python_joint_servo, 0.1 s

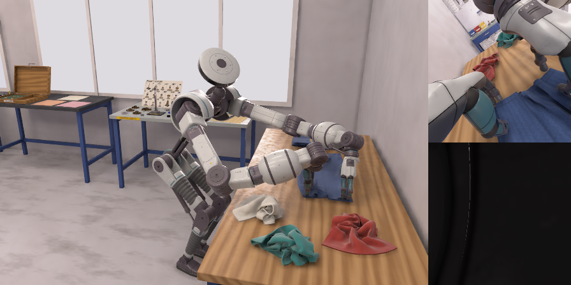R joints 87 36 -36 83 92 -101 -67, 766 -209 837, -1 0 -100, -24 97 0, 50, tips 21 23 153, 30 94 155, 6 93 155. L joints 110 3 -66 47 86 -67 -40, 929 -163 836, 0 0 -100, -25 97 0, 50, tips 21 -23 153, 30 -93 154, 6 -93 154. Torso joints 322. Base. Camera 1130 -1802 1587, -46 83 -31, 87 48 0
right.servo_j([1.525, 0.625, -0.632, 1.457, 1.602, -1.760, -1.164])
right.gripper.move(0.050)
right.move_thumb(0.021, 0.023, 0.153)
right.move_index(0.030, 0.094, 0.155)
right.move_middle(0.006, 0.093, 0.155)
left.servo_j([1.917, 0.060, -1.145, 0.824, 1.509, -1.175, -0.696])
left.gripper.move(0.050)
left.move_thumb(0.021, -0.023, 0.153)
left.move_index(0.030, -0.093, 0.154)
left.move_middle(0.006, -0.093, 0.154)
torso.move(0.322)
base.move(0.000, 0.000, 0.000)

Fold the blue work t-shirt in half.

right.servo_j([1.522, 0.623, -0.633, 1.457, 1.601, -1.758, -1.168])
right.move_thumb(0.022, 0.023, 0.153)
left.servo_j([1.914, 0.063, -1.145, 0.830, 1.506, -1.173, -0.693])
left.move_middle(0.006, -0.094, 0.154)
